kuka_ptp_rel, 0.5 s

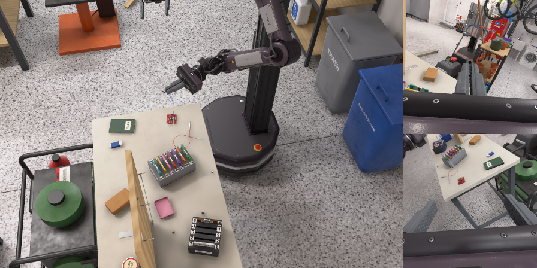R joints 10 57 -35 105 -43 20 -135, 423 -104 271, 18 89 -43, 92 -31 -25, 110. L joints -22 51 -41 108 77 -12 -131, 426 399 294, 90 44 -1, 43 -87 22, 2. Torso joints 945. Base. Camera 490 1429 1398, -11 -58 -80, -98 19 -1

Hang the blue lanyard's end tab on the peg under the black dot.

R: PTP_REL {A1 0.20, A2 -0.11, A3 -0.05, A4 -0.12, A5 -0.14, A6 -0.03, A7 0.05}
L: PTP_REL {A1 -15.52, A2 -5.63, A3 26.03, A4 7.72, A5 -6.36, A6 22.93, A7 -4.84}
L: GRIP(0.0)
